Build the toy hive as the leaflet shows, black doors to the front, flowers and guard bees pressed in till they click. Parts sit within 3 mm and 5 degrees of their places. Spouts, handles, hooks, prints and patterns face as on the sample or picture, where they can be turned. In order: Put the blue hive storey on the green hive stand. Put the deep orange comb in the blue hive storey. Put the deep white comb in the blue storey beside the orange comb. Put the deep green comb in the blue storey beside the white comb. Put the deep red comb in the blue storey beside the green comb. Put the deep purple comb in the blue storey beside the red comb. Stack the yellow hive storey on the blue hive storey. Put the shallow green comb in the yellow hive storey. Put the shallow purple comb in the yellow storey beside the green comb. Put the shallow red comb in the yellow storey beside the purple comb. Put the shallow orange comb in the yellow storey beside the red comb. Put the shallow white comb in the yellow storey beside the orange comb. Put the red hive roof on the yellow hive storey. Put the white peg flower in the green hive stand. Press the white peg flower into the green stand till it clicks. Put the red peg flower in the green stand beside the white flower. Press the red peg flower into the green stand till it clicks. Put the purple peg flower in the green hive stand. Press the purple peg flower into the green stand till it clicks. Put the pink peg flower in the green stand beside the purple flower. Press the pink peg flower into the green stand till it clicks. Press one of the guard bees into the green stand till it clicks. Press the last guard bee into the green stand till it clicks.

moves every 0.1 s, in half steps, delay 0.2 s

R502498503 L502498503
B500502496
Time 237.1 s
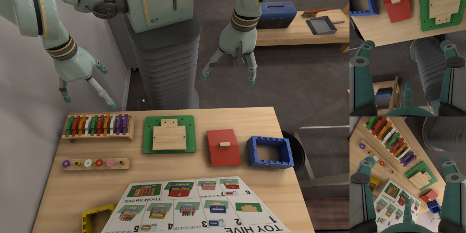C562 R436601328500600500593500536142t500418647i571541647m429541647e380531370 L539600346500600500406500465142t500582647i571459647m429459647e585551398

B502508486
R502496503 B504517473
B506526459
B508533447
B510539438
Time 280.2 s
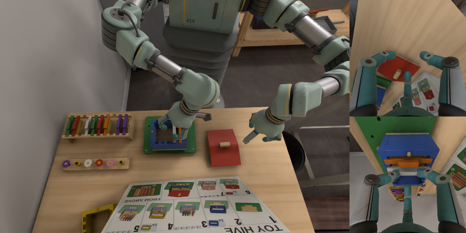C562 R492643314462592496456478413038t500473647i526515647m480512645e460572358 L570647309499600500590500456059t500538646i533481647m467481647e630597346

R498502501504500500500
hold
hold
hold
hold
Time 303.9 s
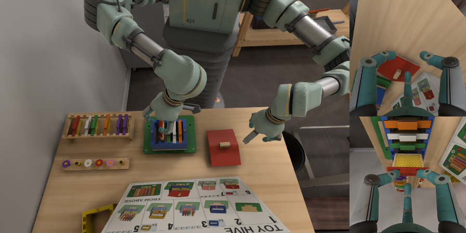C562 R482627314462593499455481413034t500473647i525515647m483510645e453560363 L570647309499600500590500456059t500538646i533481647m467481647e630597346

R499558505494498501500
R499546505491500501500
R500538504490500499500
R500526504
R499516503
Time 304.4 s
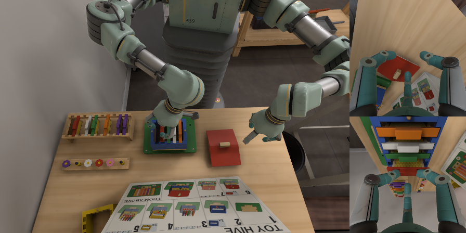C562 R481639314461592496457478413034t500473647i525515647m483510645e452568361 L570647309499600500590500456059t500538646i533481647m467481647e630597346

R498508504
R497502507500500500500
R497502507503500501500
R499500505
R499500503504500500500
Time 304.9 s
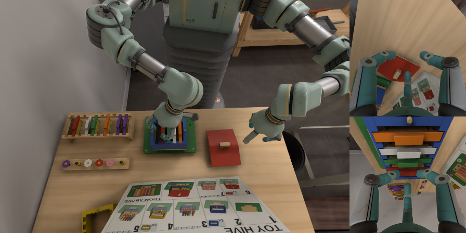C562 R482642314462592494457477413035t500473647i525515647m483510645e450571360 L570647309499600500590500456059t500538646i533481647m467481647e630597346

R499500503504500500500i496493498m499501500
R499502503504500500500t500505498i496494498m498501500
R499502503504500500500
R498502501504500500500
R498502501504500500500t500504499
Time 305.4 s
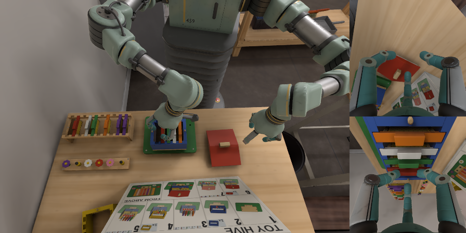C562 R482643314462592497456479412036t500473647i526516647m482510645e451571360 L570647309499600500590500456059t500538646i533481647m467481647e630597346

hold
hold
R499498503
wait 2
Rt500502499i498497499
Rt500501500i500500501
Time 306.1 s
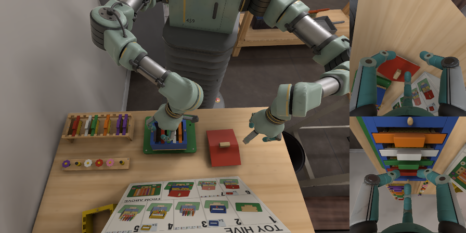C562 R482644314462592499456481412037t500472647i526516647m481511645e452572360 L570647309499600500590500456059t500538646i533481647m467481647e630597346

Rt500498500i501501500m499501500
Rt500497500i503501500m497502500
Rt500496500i504502500m496502500
Rt500493500i507503500m492505501
Rt500493500i507502500m492505501
Rt500493499i507502499m493504501
Rt500495500
Ri505501500
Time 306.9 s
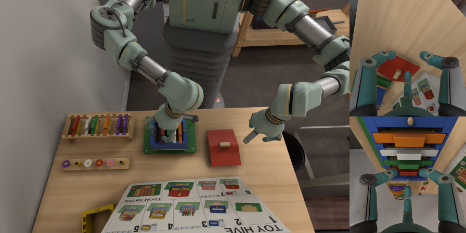C562 R482643314462592499456481412051t500466647i530519647m473515646e453572360 L570647309499600500590500456059t500538646i533481647m467481647e630597346

R498492504t500501501i500499501m498501501
R498478504t500502500i497498500m503498500
R477466509t500504499i494496499m505497499
R445462517t500505499i494496499
R409474527t500501500i500500501m497502500
R382494536
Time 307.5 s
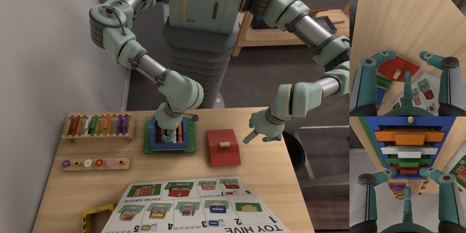C562 R481641314462592499456481412052t500464646i531518646m473516646e452570360 L570647309499600500590501456059t500538646i533481647m467481647e630597346

R368510540e391510544
R361520541i501501500
R366526541
R372528539500502500500
R397530534
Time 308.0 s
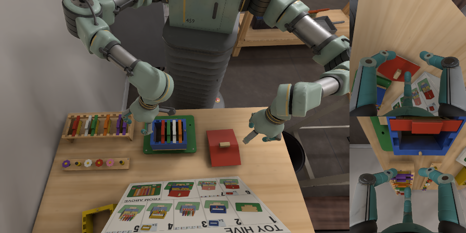C562 R460640320462592499456481412053t500466646i530517647m470517646e433568368 L570647309499600500590500456059t500538646i533481647m467481647e630597346

R430534523
R463530513
hold
hold
hold
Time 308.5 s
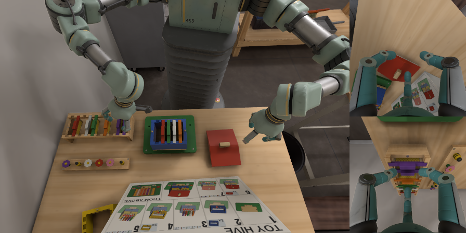C562 R441647325462593499456481412054t500466646i531518647m470518646e419572376 L570647309499600500590500456059t500538646i533481647m467481647e630597346

hold
R500504504
R500512504
R500518504499500498500
R499518503
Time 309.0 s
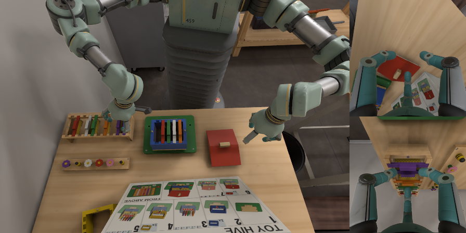C562 R440648325462592499456481412054t500466646i531518647m470518646e418572376 L570647309499600500590500456059t500538646i533481647m467481647e630597346

R499512503
hold
hold
Rt500503500i497498500m503498500
Rt500511500i490494500m509494500
Rm509494500
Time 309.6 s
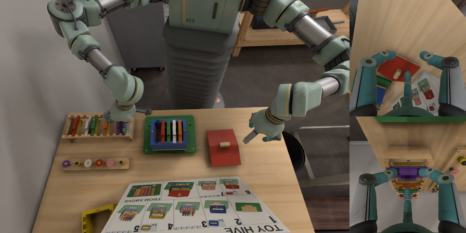C562 R440651325463593499456481412053t500466646i530518646m470518646e418574376 L570647309499600500590500456059t500538646i533481647m467481647e630597346

Rt500510500i491494500m509495500
Rt500500499i498497498m500500499
Rt500501498i496496497m500500499
hold
Rt500506499i493494498m503498499
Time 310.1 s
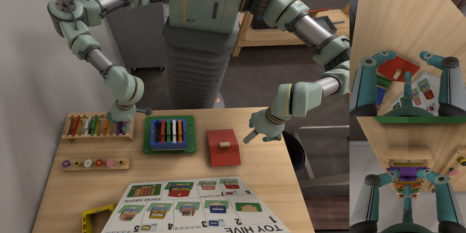C562 R441651325463593499456481412039t500472647i525516647m479512646e418575376 L570647309499600500590500456059t500538646i533481647m467481647e630597346

hold
hold
R498496504
R497486502
R497470502
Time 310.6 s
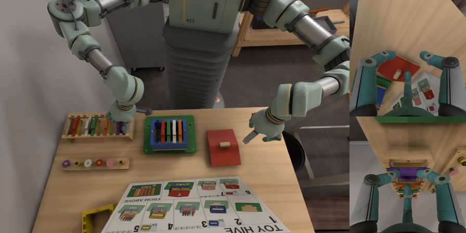C562 R441651325463593499456481412036t500473647i525516647m481511645e418575376 L570647309499600500590500456059t500538646i533481647m467481647e630597346

R499440503t500504499i495495498m499501501
R501412502
R515390498i496494498
R533386492e532436495
R565404480e557448475
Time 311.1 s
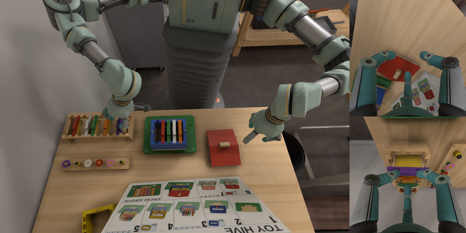C562 R440642325463593499456481412037t500472647i524516647m480511645e418570377 L570647309499600500590500456059t500538646i533481647m467481647e630597346

R592430470e579466457
R614454464e597480444
R625470463e607492441
R623480464e609500444
R615490466
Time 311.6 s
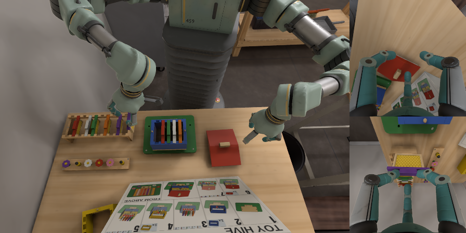C562 R455627320463593499456481412037t500472647i524516647m480511646e428559373 L570647309499600500590500456059t500538646i533481647m467481647e630597346

R590494474
R564496482
R536496490i497494498
R517498497
hold
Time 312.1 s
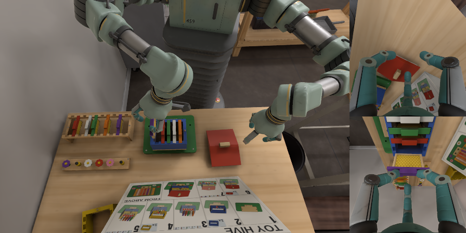C562 R475625314462593499455481412037t500472647i524516647m480511646e447559365 L571647309499600500590500456059t500538646i533481647m467481647e630597346

hold
hold
R499512503
R499526503
R499548503
R499562503
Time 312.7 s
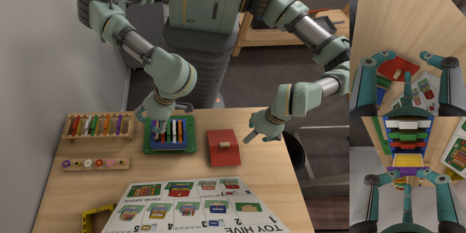C562 R476625314463593499455481413037t500472647i525515647m480511646e449559364 L570647309499600500590500456059t500538646i533481647m467481647e630597346

R498566504
R498558504496500500500
R499546505493500500500
R499536505490500499500
R498526504
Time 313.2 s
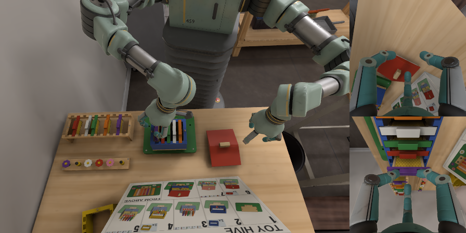C562 R476637314462593499455481413037t500472647i525515647m480511646e448567362 L570647309499600500590500456059t500538646i533481647m467481647e630597346

R499516503
R498508504
R499504505
R499502505503500501500
hold
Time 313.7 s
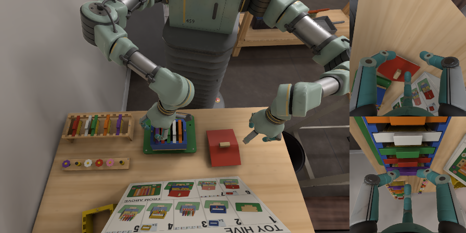C562 R476642314463593495455477413037t500472647i525515647m480511646e447570362 L570647309499600500590500456059t500538646i533481647m467481647e630597346

R500500504504500500500
R499500503504500500500
R499502503504500500500
R498504501504500500500
R498502501504500500500
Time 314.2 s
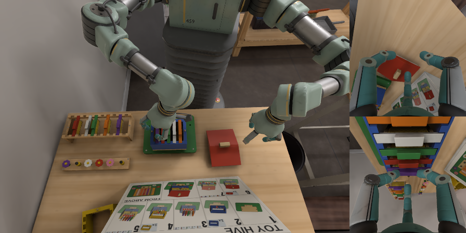C562 R476643314463593497455479413037t500473647i525516647m480511646e447570362 L570647309499600500590500456059t500538646i533481647m467481647e630597346

R498502501504500500500
hold
hold
hold
Rt500503499i497496499
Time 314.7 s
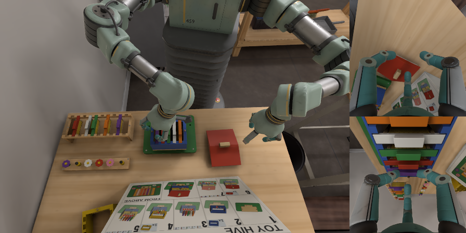C562 R476644314463593500455482412037t500473647i525516647m480511646e448571361 L570647309499600500590500456059t500538646i533481647m467481647e630597346

Rt500501500i499498500
Rt500499500i501500500m499500500
Rt500497500i502501500m498501500
Rt500496500i503501500m496502500
Rt500495500i504502500m496503500
Rt500492500i507503500m492505501
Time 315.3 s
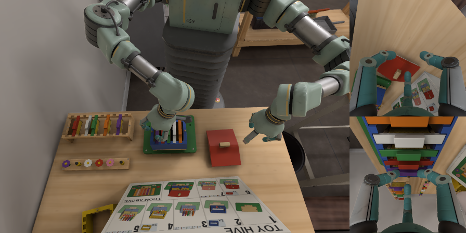C562 R476644314463593500455482412039t500472647i526517647m479512646e449571361 L570647309499600500590500456059t500538646i533481647m467481647e630597346

Ri508502500
Rt500493500i507502500
Ri506501500
R499496503t500500499
R498484504t500502500i500498500m501499500
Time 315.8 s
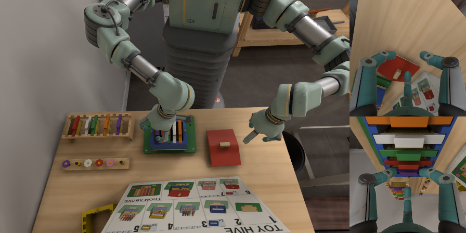C562 R476644314463593500455482412055t500463647i531519646m471517646e449571361 L570647309499600500590500456059t500538646i533481647m467481647e630597346

R494470506500502500500t500504500i497497500m503498500e498492501
R478454518498512497500t500492503i505503503m493504503
R459450532495524491500t500470504i524515504m472516504
R437460547492536486500t500456500i536521501m459524500
R426474556492544484500t500466498i532519497m465520497
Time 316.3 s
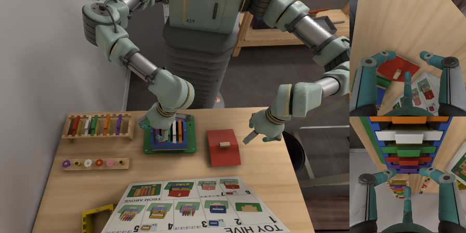C562 R476640314463593500454482413055t500463647i533518647m471516647e447569362 L570647309499600500590501456059t500538646i533481647m467481647e630597346

R420484562491548482500t500481496
R420488562491550482500t500492497
R420490562491550482500
R419490563491548482500
R420490564491548482500t500500501
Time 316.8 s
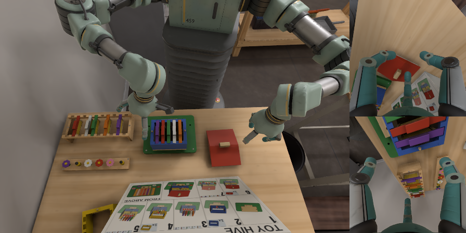C562 R462635324474596504430484430142t500419647i570541647m430540647e428568371 L570647309499600500590500456059t500538646i533481647m467481647e630597346

R420492564491548482500t500501501e403532584
R420492564491550482500
R420492564491548482500t500501500
R420492562491548485500
R427492558491544485500
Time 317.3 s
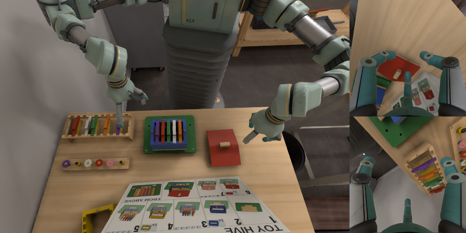C562 R449634335486599504411489455142t500418647i571541647m429541647e408573386 L570647309499600500590500456059t500538646i533481647m467481647e630597346

R442494547493536488500
R458494535495526491500
R476496522497516495500
hold
hold
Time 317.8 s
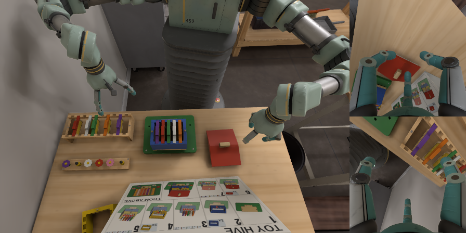C562 R434633346498600500401498485142t500418647i571541647m429541647e395577404 L570647309499600500590500456059t500538646i533481647m467481647e630597346

hold
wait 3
R503496501
hold
hold
hold
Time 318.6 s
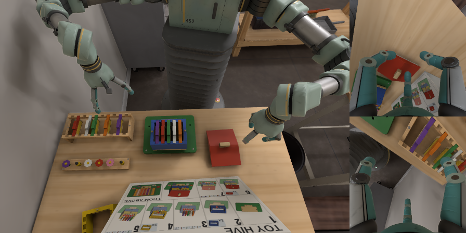C562 R432633347499600500401499489142t500418647i571541647m429541647e393578406 L570647309500600500590500456059t500538646i533481647m467481647e630597346

hold
B500499503
B502496510
B504491522
B506487534
B507483545
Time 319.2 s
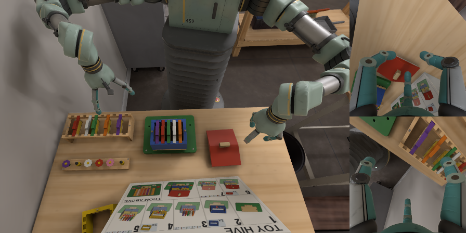C562 R433632346499600500401499488142t500418647i571541647m429541647e393577404 L571647309499600500590500457059t500538646i533481647m467481647e630597347

R498500504 B509479554
B511475563
B513473570
B514471575
B514470578
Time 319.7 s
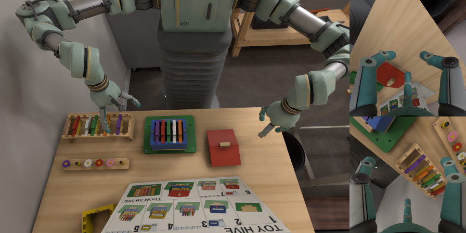C562 R443633326499600500405499469142t500418647i571541647m429541647e392578379 L585647317499600500597500476059t500538646i533481647m467481647e635597363

B515470580
B515470580
B514470579
B513472575
B512474569
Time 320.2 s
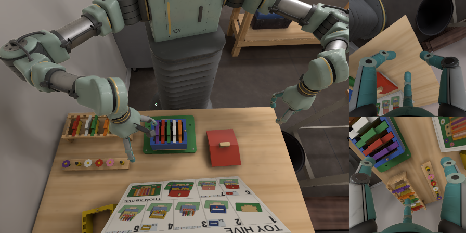C562 R461633304500600500416499445142t500418647i571541647m429541647e400578338 L601647332500600500600500502059t500538646i533481647m467481647e637597392

B511476561
B509479553
B508483544
B506488533
B503492521
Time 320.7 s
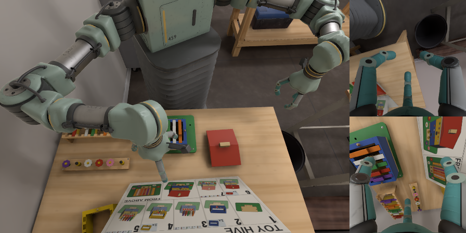C562 R484633287500600500433500425142t500418647i571541647m429541647e415578306 L612647350500600500596500528059t500538646i533481647m467481647e632597416

R502496503 B501496509
hold
hold
hold
hold
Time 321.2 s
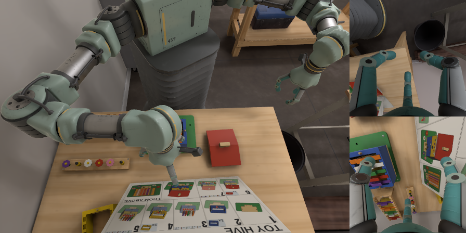C562 R489633284500600499437499422142t500418647i571541647m429541647e420577297 L614647354500600499595500533059t500538646i533481647m467481647e630597423

hold
hold
hold
R485498502500504500500
R467500499500510500500
R434504495500522500500
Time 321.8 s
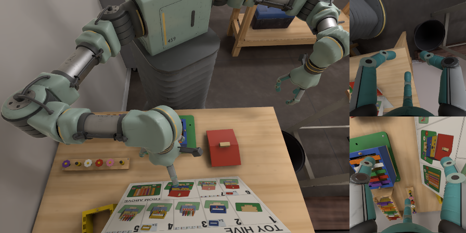C562 R489633284500600500437499422142t500418647i571541647m429541647e420578298 L614647354500600500595500533059t500538646i533481647m467481647e630597422

R404508492500532500500
R379510489500540500500
R365512488500544500500
R357512488500546500500
R357512488500546500500
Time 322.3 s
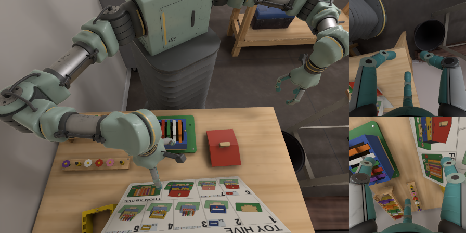C562 R477634283500600500426500432142t500418647i571541647m429541647e409579302 L614647354500600500595500533059t500538646i533481647m467481647e630597422

R361514478500548500500
R366516466500548500500
R376520449500550500500
R388522430501550502500
R402524410501550502500
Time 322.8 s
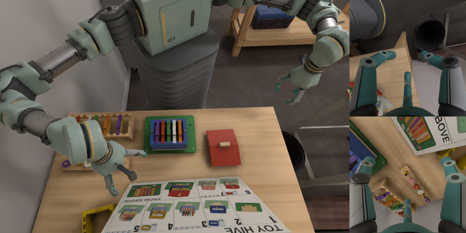C562 R449637278500600500409500459142t500418647i571541647m429541647e389583315 L614647354500600500595500533059t500538646i533481647m467481647e630597422

R412526396498550501500
R426528388498550501500
R437530386498550501500
R462532390498546501500
R490532398498542501500
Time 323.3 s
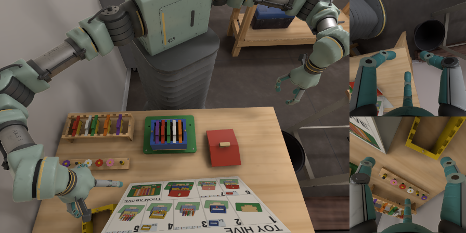C562 R430643260500600501400501492142t500418647i571541647m429541647e387585316 L614647354500600500595500533059t500538646i533481647m467481647e630597422

R521532410498536501500
R540528422497530502500
R546524440498524501500
R539516456498518501500
R525508476
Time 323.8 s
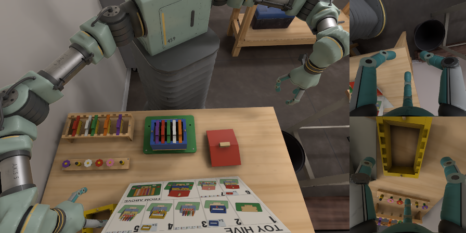C562 R426649242500600501402500519142t500418647i571541647m429541647e401587306 L614647354500600500595500533059t500538646i533481647m467481647e630597422

hold
hold
R501498502
hold
hold
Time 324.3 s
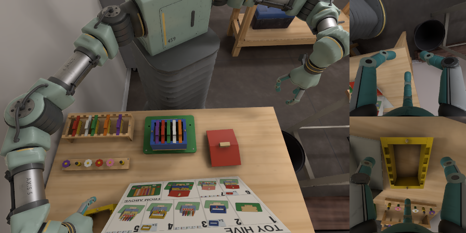C562 R432652234500600501404500528142t500418647i571541647m429541647e410589301 L614647354500600500595500533059t500538646i533481647m467481647e630597422

hold
hold
R502496503
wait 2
R502506503
R503520505t500504500i496498500m503498500
R503536505498502501500t500505500m504498500
R503548505i496498500
R502546503t500502500i497498501m503499501
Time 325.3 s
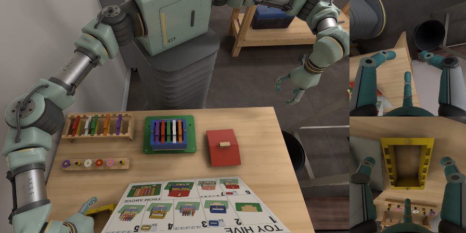C562 R433653234500600500404500528142t500418647i571541647m429541647e410589301 L614647354500600500595500533059t500538646i533481647m467481647e630597422

R500540504t500507502i489494503m510494503
R499524503t500501501i496498501m503498501
Rt500507502i490494502m510494502
Rt500497499i506503498m495503498
Rt500500498i502501498m498502498
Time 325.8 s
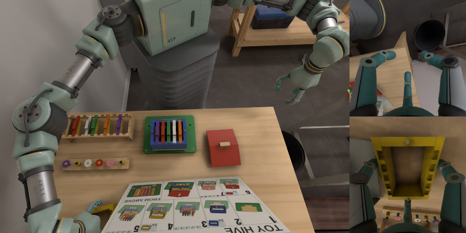C562 R433662234499600500404499529126t500427648i561535649m439535649e410594301 L614647354500600500595500533059t500538646i533481647m467481647e630597422

Rt500501498i506503498m498501498
Rt500505499
Rt500506499m502499499
Rt500505500m503499499
Rm503498500
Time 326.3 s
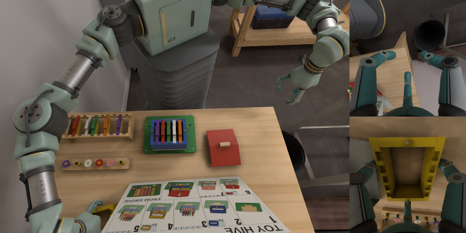C562 R433663234499600500404500529127t500430647i564537647m439535647e411594301 L614647354500600500595500533059t500538646i533481647m467481647e630597422

Rt500497501m504498500
Rt500496500m504497500
hold
Rm504498500
Rt500503501i497498501
Rt500509501i489494502m509495501
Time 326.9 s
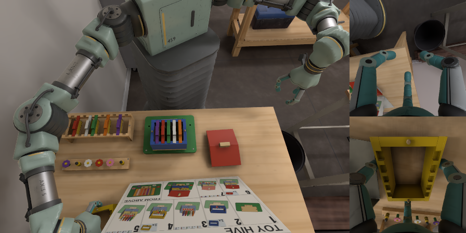C562 R433663234499600500404500529124t500429647i565537647m444532647e411594301 L614647354500600500595500533059t500538646i533481647m467481647e630597422

Rt500516501i481489503m517490500
Rt500517501i478488502m521488500
Ri481488502
Rt500517500i480486501m516491499
Ri481485501
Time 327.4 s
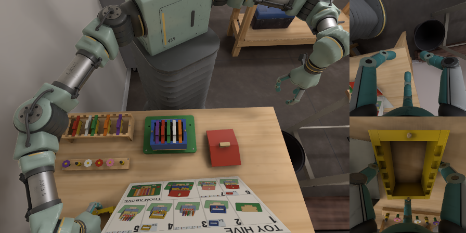C562 R433663234499600500404500529108t500436647i557535648m453527647e411594301 L614647354500600500595500533059t500538646i533481647m467481647e630597422

Ri481484501
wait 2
R500484504i482483500
R498468508499502498500
R488448526499512498500i482482500
R478432548500522500500
R474424574500534500500
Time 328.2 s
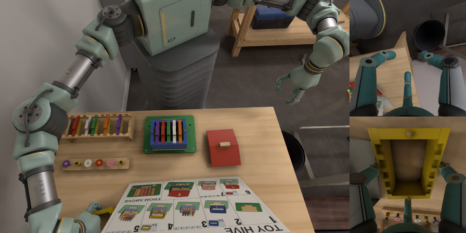C562 R433661234499600500404500529107t500436647i558535648m454527648e410593301 L614647354500600500595500533059t500538646i533481647m467481647e630597422

R479424590500542500500
R492428600500548500500i482482501m512492499
R506430604500550500500
R518434604500550500500
R525436604500550500500i482481501
